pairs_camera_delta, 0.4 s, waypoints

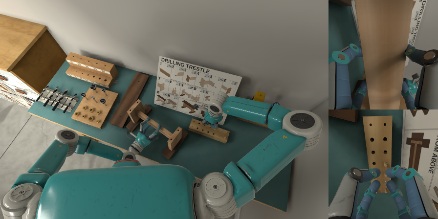R 234 64 963, 6 43 90, 93 -34 10, 19, tips 0 -15 123, 15 0 122, 0 17 123, -16 0 123. L -52 84 1006, 59 -73 34, -60 -68 -42, 78, tips 0 48 123, 44 0 123, 0 -43 122, -49 0 122. Base. Camera 1025, -7 -44 -90

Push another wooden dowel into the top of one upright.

R: position x=+10 y=+1 z=+9 rotation rx=+0.4 ry=-0.5 rz=-0.7 grip=+1 thumb thumb_x=+0 thumb_y=-1 thumb_z=+0 index index_x=+1 index_y=+0 index_z=+1 middle middle_x=+0 middle_y=-1 middle_z=+1 ring ring_x=+0 ring_y=+0 ring_z=+1 | L: position x=+0 y=-1 z=+0 rotation rx=+0.2 ry=-0.1 rz=-0.1 grip=-15 thumb thumb_x=+0 thumb_y=-44 thumb_z=-15 index index_x=-60 index_y=-4 index_z=-36 middle middle_x=+8 middle_y=+57 middle_z=-39 ring ring_x=+54 ring_y=-3 ring_z=-26 | base forward=+0 left=+0 turn_left=+0.0
